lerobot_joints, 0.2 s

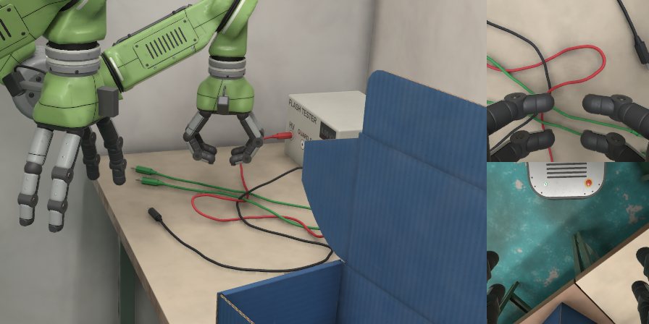R joints -40 -48 96 70 107 163 57, 318 3 187, 0 0 -100, 0 100 0, 126, tips 18 -74 147, 18 74 147, -18 74 147, -18 -74 147. L joints 40 -19 48 87 113 156 89, 349 424 88, 0 0 -100, -96 -27 0, 23, tips 18 19 131, 18 -19 130, -18 -19 131, -18 20 131. Torso joints 741. Base. Camera 777 -768 571, -29 89 -36, 94 33 5
{"right_j1.pos": -40.1, "right_j2.pos": -48.2, "right_j3.pos": 96.1, "right_j4.pos": 69.8, "right_j5.pos": 106.8, "right_j6.pos": 162.8, "right_j7.pos": 56.9, "right_grip.pos": 100, "right_thumb_x.pos": 18.4, "right_thumb_y.pos": -73.8, "right_thumb_z.pos": 146.7, "right_index_x.pos": 18.4, "right_index_y.pos": 73.6, "right_index_z.pos": 146.7, "right_middle_x.pos": -18.4, "right_middle_y.pos": 73.6, "right_middle_z.pos": 146.7, "right_ring_x.pos": -18.4, "right_ring_y.pos": -73.6, "right_ring_z.pos": 146.7, "left_j1.pos": 40.1, "left_j2.pos": -18.7, "left_j3.pos": 47.7, "left_j4.pos": 87.1, "left_j5.pos": 112.9, "left_j6.pos": 156.1, "left_j7.pos": 88.6, "left_grip.pos": 18, "left_thumb_x.pos": 18.4, "left_thumb_y.pos": 19.4, "left_thumb_z.pos": 130.5, "left_index_x.pos": 18.4, "left_index_y.pos": -19.5, "left_index_z.pos": 130.5, "left_middle_x.pos": -18.4, "left_middle_y.pos": -19.3, "left_middle_z.pos": 130.7, "left_ring_x.pos": -18.4, "left_ring_y.pos": 19.8, "left_ring_z.pos": 130.6, "t1.pos": 740.9, "forward.pos": 0.0, "left.pos": 0.0, "turn_left.pos": 0.0}

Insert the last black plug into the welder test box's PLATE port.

{"right_j1.pos": -40.1, "right_j2.pos": -48.2, "right_j3.pos": 96.0, "right_j4.pos": 69.9, "right_j5.pos": 106.8, "right_j6.pos": 162.8, "right_j7.pos": 56.9, "right_grip.pos": 100, "right_thumb_x.pos": 18.4, "right_thumb_y.pos": -73.8, "right_thumb_z.pos": 146.7, "right_index_x.pos": 18.4, "right_index_y.pos": 73.6, "right_index_z.pos": 146.7, "right_middle_x.pos": -18.4, "right_middle_y.pos": 73.6, "right_middle_z.pos": 146.7, "right_ring_x.pos": -18.4, "right_ring_y.pos": -73.6, "right_ring_z.pos": 146.7, "left_j1.pos": 39.0, "left_j2.pos": -21.9, "left_j3.pos": 45.6, "left_j4.pos": 92.9, "left_j5.pos": 111.1, "left_j6.pos": 158.1, "left_j7.pos": 97.5, "left_grip.pos": 18, "left_thumb_x.pos": 18.4, "left_thumb_y.pos": 20.1, "left_thumb_z.pos": 130.4, "left_index_x.pos": 18.4, "left_index_y.pos": -20.0, "left_index_z.pos": 130.5, "left_middle_x.pos": -18.4, "left_middle_y.pos": -19.2, "left_middle_z.pos": 130.7, "left_ring_x.pos": -18.4, "left_ring_y.pos": 19.6, "left_ring_z.pos": 130.5, "t1.pos": 740.8, "forward.pos": 0.0, "left.pos": 0.0, "turn_left.pos": 0.0}
